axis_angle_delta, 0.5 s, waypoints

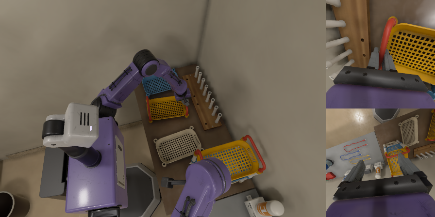R 387 -168 1398, 0 0 -100, 0 100 0, 94. L 514 410 915, 27 1 -96, -96 0 -27, 16. Base. Camera 292 -225 2051, 5 47 -88, 99 -15 -2

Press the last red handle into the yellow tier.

right position: 0.3 0.1 0.0; rotation: -0.48 0.87 -0.09 0.1
left position: -0.1 -0.1 0.6; rotation: -0.38 0.92 -0.15 0.7; gripper: 0.1
base: 0.0 0.0 0.0
